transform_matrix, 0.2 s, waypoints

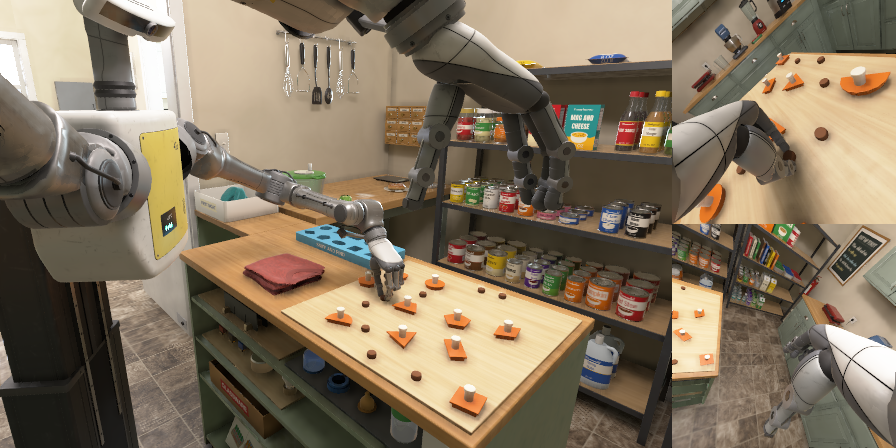R 532 -416 436, 0 0 -100, 100 0 0, 104, tips 9 -10 133, 25 112 135, 7 113 135, -11 113 131. L 598 190 26, 3 -4 -100, -41 91 -5, 7, tips 16 -32 134, 17 -64 135, 7 -47 78, -11 -44 70. Base. Camera 363 -772 515, 10 95 -28, 99 -10 0
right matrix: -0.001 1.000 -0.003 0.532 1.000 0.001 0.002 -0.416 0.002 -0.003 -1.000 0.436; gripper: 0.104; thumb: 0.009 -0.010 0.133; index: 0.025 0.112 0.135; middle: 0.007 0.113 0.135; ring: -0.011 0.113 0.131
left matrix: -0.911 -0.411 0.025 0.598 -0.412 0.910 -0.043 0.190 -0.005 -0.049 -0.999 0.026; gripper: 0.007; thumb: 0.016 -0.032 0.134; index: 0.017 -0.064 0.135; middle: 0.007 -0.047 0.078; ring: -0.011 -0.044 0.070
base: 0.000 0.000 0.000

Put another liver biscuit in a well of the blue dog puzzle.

right matrix: -0.002 1.000 -0.002 0.532 1.000 0.002 0.001 -0.416 0.001 -0.002 -1.000 0.436
left matrix: -0.896 -0.443 0.025 0.599 -0.443 0.895 -0.041 0.192 -0.004 -0.048 -0.999 0.044; gripper: 0.000; thumb: 0.016 -0.038 0.133; index: 0.018 -0.060 0.135; middle: 0.007 -0.047 0.076; ring: -0.011 -0.045 0.067
